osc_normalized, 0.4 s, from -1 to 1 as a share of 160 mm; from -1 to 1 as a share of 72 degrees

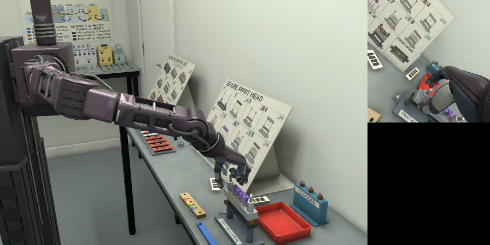R 580 -401 116, 3 1 -100, 96 27 3, 41, tips 12 13 105, 20 66 106, 6 66 105, -8 34 55, -18 33 50. Base. Camera 420 -1202 559, 5 94 -33, 100 -7 -3

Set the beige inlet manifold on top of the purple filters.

[-0.002, 0.014, 0.248, 0.000, 0.000, 0.000, -0.01, 0.000, 0.000, 0.000, 0.000, 0.000, 0.000, 0.000, 0.000, 0.000, 0.000, 0.000, 0.000, 0.000, 0.000, 0.000, 0.000, 0.000, 0.000]
